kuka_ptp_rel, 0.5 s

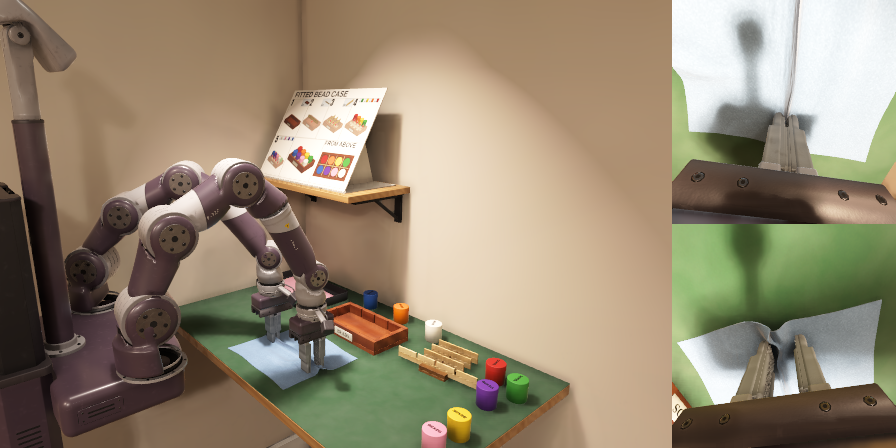R joints 9 19 28 104 0 29 -96, 409 -242 14, 0 0 -100, -100 5 0, 26. L joints -36 36 14 92 0 38 123, 415 -64 14, 1 0 -100, -100 5 -1, 2. Torso joints 562. Base. Camera -219 -1086 613, 62 75 -24, 77 -64 0

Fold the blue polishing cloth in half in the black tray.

R: PTP_REL {A1 -0.12, A2 0.34, A3 -0.62, A4 -0.77, A5 -0.24, A6 1.29, A7 0.29}
R: GRIP(13.5)
L: GRIP(0.0)
